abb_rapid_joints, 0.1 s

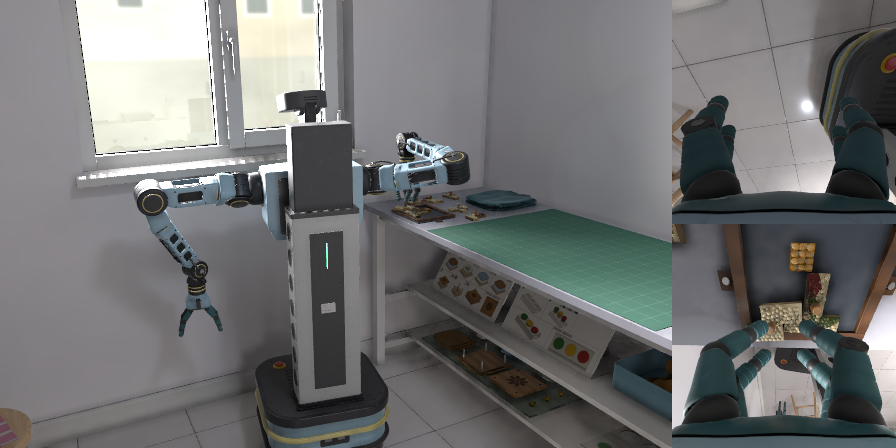R joints 76 121 -59 134 -71 99 3, 252 -425 820, 0 1 -100, -98 -22 0, 30, tips 19 -23 131, 19 23 132, -19 23 131, -19 -23 131. L joints 55 104 -134 127 -156 32 -30, 101 394 458, 0 0 -100, 0 -100 0, 112, tips 19 66 131, 19 -66 131, -19 -66 131, -19 66 131. Torso joints 454. Base. Camera -1837 407 1365, 93 -24 -28, -26 -97 -2
T_ROB_R: MoveAbsJ [76.4,120.9,-59.0,133.7,-71.0,98.7,3.4], vmax, fine, tool0;
T_ROB_R: g_MoveTo 30.5;
T_ROB_R: Set_thumb [18.6,-23.5,131.1];
T_ROB_R: Set_index [18.6,23.2,131.6];
T_ROB_R: Set_middle [-18.6,23.4,131.1];
T_ROB_R: Set_ring [-18.6,-23.0,131.3];
T_ROB_L: MoveAbsJ [55.3,103.5,-133.9,127.2,-156.4,31.6,-29.9], vmax, fine, tool0;
T_ROB_L: g_MoveTo 111.7;
T_ROB_L: Set_thumb [18.6,66.1,131.1];
T_ROB_L: Set_index [18.6,-66.1,131.0];
T_ROB_L: Set_middle [-18.6,-66.1,131.0];
T_ROB_L: Set_ring [-18.6,66.1,131.0];
Set_torso [453.5];
Set_base [0.0,0.0,0.0];

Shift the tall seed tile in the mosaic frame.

T_ROB_R: MoveAbsJ [81.6,125.3,-62.7,135.0,-71.5,100.8,-30.7], vmax, fine, tool0;
T_ROB_R: g_MoveTo 30.4;
T_ROB_R: Set_thumb [18.6,-23.3,131.6];
T_ROB_R: Set_index [18.6,23.4,131.5];
T_ROB_R: Set_middle [-18.6,23.6,131.5];
T_ROB_R: Set_ring [-18.6,-22.9,131.5];
